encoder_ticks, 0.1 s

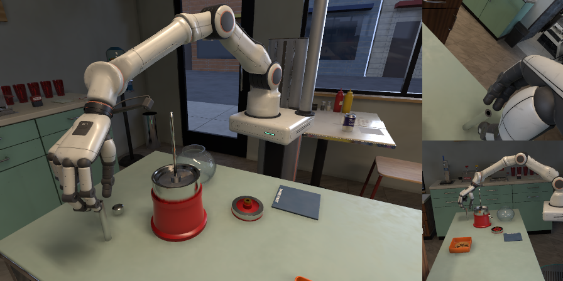R joints 7 51 66 29 43 -76, 852 9 126, 3 3 -100, 86 51 4, 32, tips 21 39 176, 33 93 178, 9 93 178, -14 57 93, -30 56 85. Torso joints 589. Base. Camera 1019 505 450, -70 -61 -38, -65 76 -1
2129,2626,2800,2381,2543,1179,32,21,39,176,33,93,178,9,93,178,-14,57,93,-30,56,85,589,0,0,2048

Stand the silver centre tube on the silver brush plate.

2128,2636,2804,2399,2527,1167,31,21,41,176,33,91,178,9,91,178,-14,57,94,-30,56,84,589,0,0,2048
